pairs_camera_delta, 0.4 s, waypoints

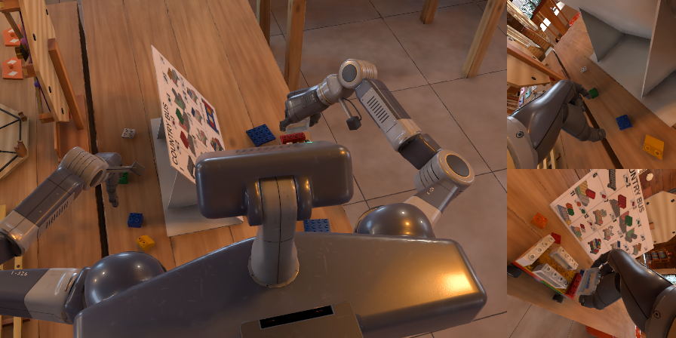R 112 -112 1391, -8 33 94, -97 18 -15, 39, tips 15 10 125, 15 82 125, 6 45 63, -10 43 56, -22 41 51. L -326 44 1289, 0 64 77, 3 77 -64, 48, tips 15 -3 124, 15 -90 125, 6 -43 74, -10 -40 66, -21 -39 59. Base. Camera 1129, 0 -64 -77

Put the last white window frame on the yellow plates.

R: position x=+0 y=+17 z=+12 grip=-15 thumb thumb_x=+2 thumb_y=+27 thumb_z=-4 index index_x=+2 index_y=-27 index_z=-5 middle middle_x=+0 middle_y=-1 middle_z=+1 ring ring_x=+0 ring_y=+0 ring_z=+0 little little_x=+1 little_y=-1 little_z=+1 | L: position x=+0 y=+0 z=+0 rotation rx=-0.2 ry=-0.1 rz=-0.3 grip=+1 thumb thumb_x=+0 thumb_y=+0 thumb_z=+0 index index_x=+0 index_y=+0 index_z=+0 middle middle_x=+0 middle_y=+0 middle_z=-2 ring ring_x=+0 ring_y=-1 ring_z=-1 little little_x=+1 little_y=+0 little_z=-1 | base forward=+0 left=+0 turn_left=+0.0
